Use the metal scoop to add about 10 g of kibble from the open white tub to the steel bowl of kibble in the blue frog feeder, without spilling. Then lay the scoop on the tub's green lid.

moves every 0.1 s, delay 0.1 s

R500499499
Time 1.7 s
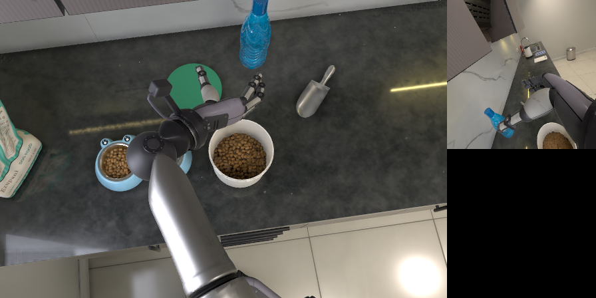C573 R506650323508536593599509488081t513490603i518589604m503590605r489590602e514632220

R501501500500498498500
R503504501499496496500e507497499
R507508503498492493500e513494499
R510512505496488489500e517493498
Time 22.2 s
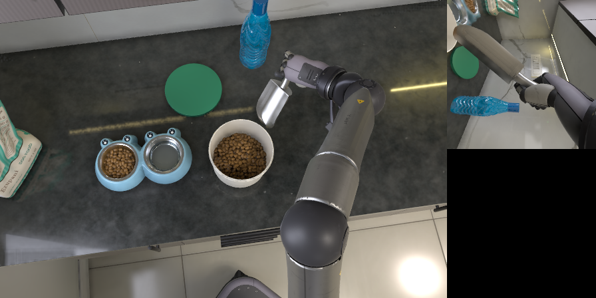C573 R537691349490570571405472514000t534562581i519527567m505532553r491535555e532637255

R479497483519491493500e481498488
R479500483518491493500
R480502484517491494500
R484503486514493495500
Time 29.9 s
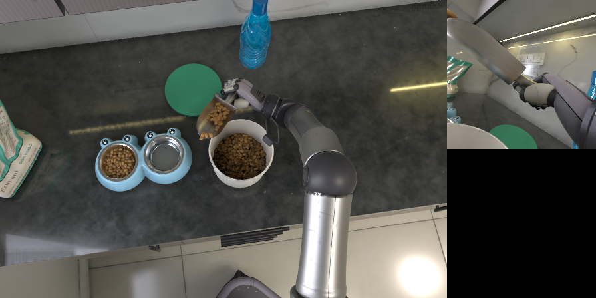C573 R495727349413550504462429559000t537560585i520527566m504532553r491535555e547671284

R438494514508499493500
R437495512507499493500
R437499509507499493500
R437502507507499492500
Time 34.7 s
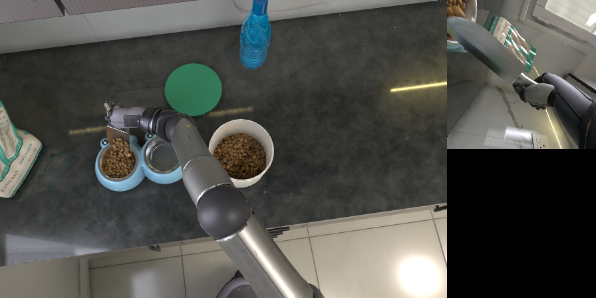C573 R435724340447538576415473454000t537560584i520527566m504532553r491535555e503666267

R489492477516494495500
R490492476517493495500
R490492475517493496500
R491493474518492496500
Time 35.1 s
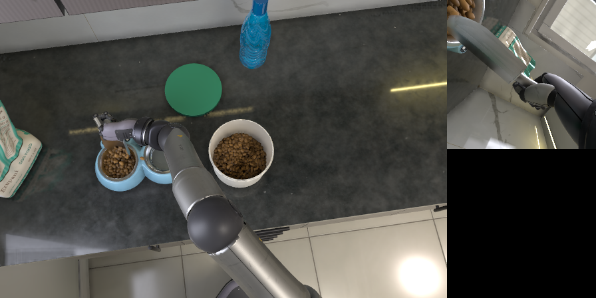C573 R431722333443527578418487445000t537560584i520527566m504532553r491535555e500663262

R492494473518492497500
R493495472519492497500
R494496471519492497500
R496497471520491497500
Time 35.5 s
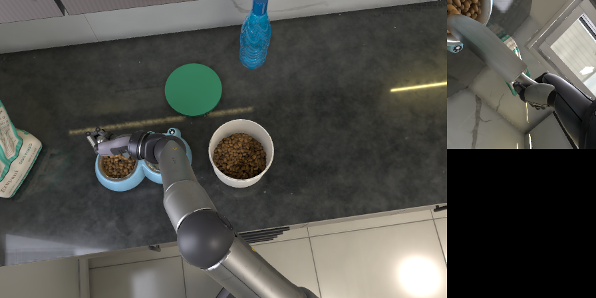C573 R428720324436511576424504436000t537560584i520527566m504532553r491535555e496661256

R497498470520491498500
R499500470521491499500
R500502469521492499500
R501504469521492500500
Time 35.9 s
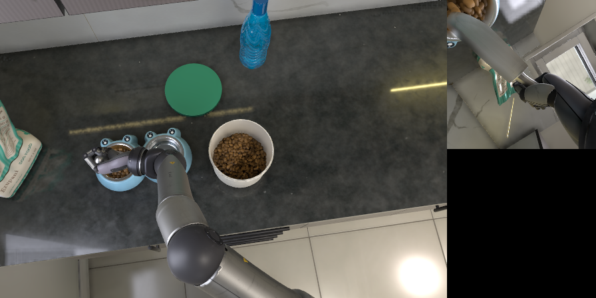C573 R427720313428494570431523431000t537560584i520527566m504532553r491535555e492661250

R502505470521492500500
R504506471520492501500e495503495
R505507474520492501500e499502501
R505507478516493502500e500502503
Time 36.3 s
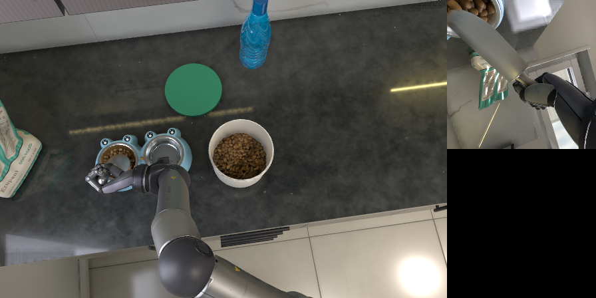C573 R428721303422477559438540433000t537560584i520527566m504532553r491535555e490662247

R504505484512495501500
R502503490507497501500
R501500495
hold
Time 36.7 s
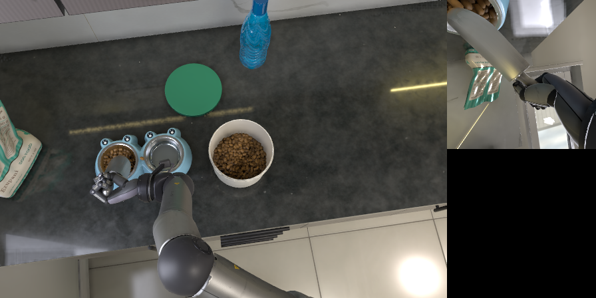C573 R429723299420470552440546435000t537560584i520527566m504532553r491535555e489663247

hold
hold
hold
hold
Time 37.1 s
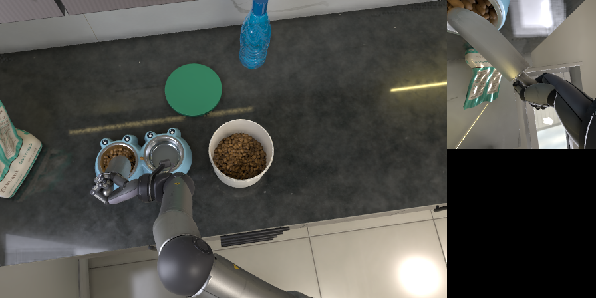C573 R429723299420470552440546435000t537560584i520527566m504532553r491535555e489663247

hold
hold
hold
hold
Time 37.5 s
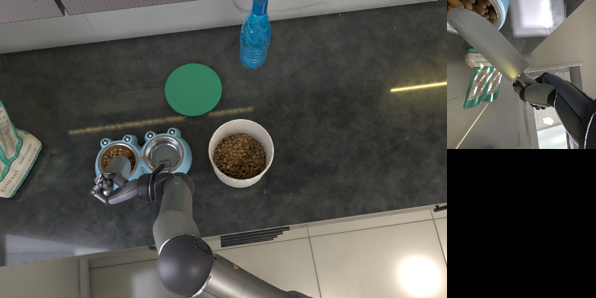C573 R429723299420470552440546435000t537560584i520527566m504532553r491535555e489663247

hold
hold
hold
hold
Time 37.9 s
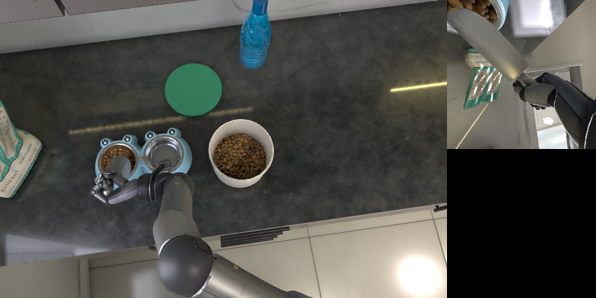C573 R429723299420470552440546435000t537560584i520527566m504532553r491535555e489663247

hold
hold
hold
hold
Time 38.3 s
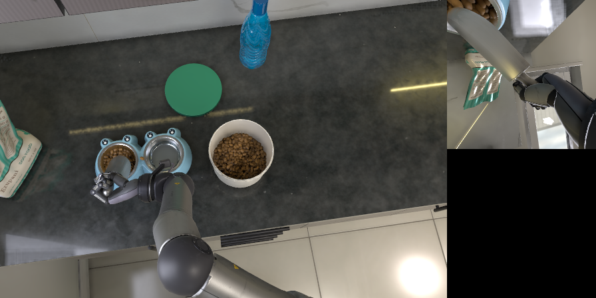C573 R429723299420470552440546435000t537560584i520527566m504532553r491535555e489663247

hold
hold
hold
hold
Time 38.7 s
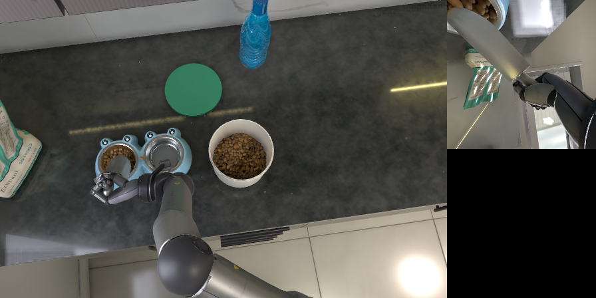C573 R429723299420470552440546435000t537560584i520527566m504532553r491535555e489663247

hold
hold
hold
hold
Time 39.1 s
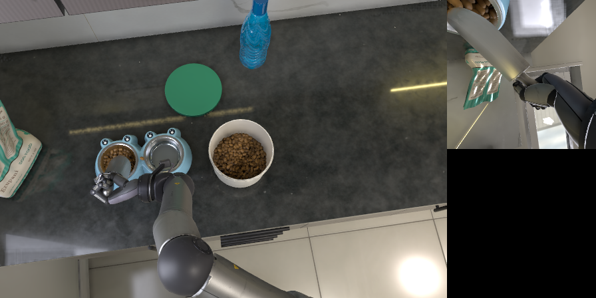C573 R429723299420470552440546435000t537560584i520527566m504532553r491535555e489663247

hold
hold
hold
hold
